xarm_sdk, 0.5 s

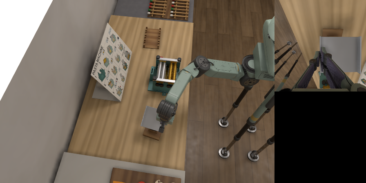R 677 379 146, -3 -19 -98, 99 -17 0, 2. Base. Camera 704 968 1387, 11 -52 -85, -99 -17 -2
arm.set_servo_cartesian([677.0, 379.1, 145.9, -179.9, 11.3, 80.2])
arm.set_gripper_position(18)
base.move(0.0, 0.0, 0.0)

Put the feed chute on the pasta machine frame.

arm.set_servo_cartesian([700.8, 296.5, 189.4, -180.3, 9.0, 97.2])
arm.set_gripper_position(0)
base.move(0.0, 0.1, 0.0)
